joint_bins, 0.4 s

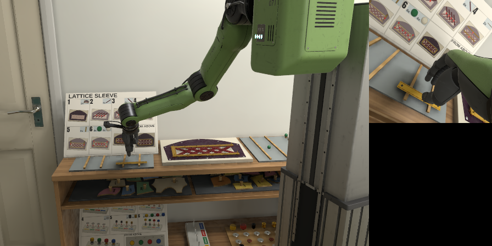R joints -1 41 68 -80 103, 326 -604 72, -3 -9 -99, -29 -95 10, 24, tips 15 27 124, 24 66 125, 6 66 125, -10 40 66. Torso joints 909. Base. Camera 608 652 548, -37 -89 -27, -92 39 0

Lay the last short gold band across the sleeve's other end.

131 126 119 135 127 63 128 128 128 128 128 128 128 128 128 128 128 128 128 128 128 128
